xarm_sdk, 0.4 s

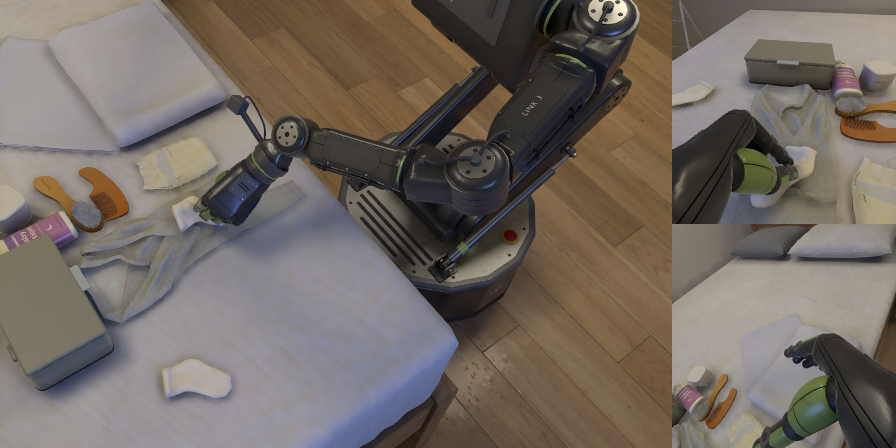R 468 -286 297, 68 32 -66, 30 -94 -15, 96, tips 15 -12 123, 21 106 124, 4 106 125, -13 107 122, -28 104 102. L 632 -36 51, 26 -53 -81, -90 -44 0, 0, tips 16 -40 125, 16 -53 126, 6 -45 63, -10 -43 56, -22 -42 51. Camera 912 620 1015, -38 -42 -82, -80 59 7
right.set_servo_cartesian([468.5, -286.5, 297.4, -167.3, -47.7, 8.4])
right.set_gripper_position(850)
right.move_thumb(14.9, -12.0, 123.1)
right.move_index(21.1, 105.6, 124.2)
right.move_middle(3.9, 106.3, 125.3)
right.move_ring(-12.6, 106.7, 121.6)
right.move_little(-28.2, 104.3, 102.2)
left.set_servo_cartesian([631.8, -35.6, 51.0, -179.9, -36.0, -64.0])
left.set_gripper_position(0)
left.move_thumb(15.8, -40.5, 125.1)
left.move_index(16.3, -53.4, 126.1)
left.move_middle(6.1, -45.0, 62.6)
left.move_ring(-10.1, -43.0, 55.9)
left.move_little(-21.8, -41.8, 51.0)

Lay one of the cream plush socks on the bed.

right.set_servo_cartesian([468.6, -286.2, 297.4, -167.4, -47.8, 8.5])
left.set_servo_cartesian([633.9, -43.6, 25.1, -179.8, -36.3, -64.2])
left.move_thumb(19.4, -73.8, 107.1)
left.move_index(23.8, -18.9, 106.6)
left.move_middle(6.1, -44.8, 63.2)
left.move_ring(-10.1, -42.6, 56.8)
left.move_little(-21.2, -41.0, 51.3)
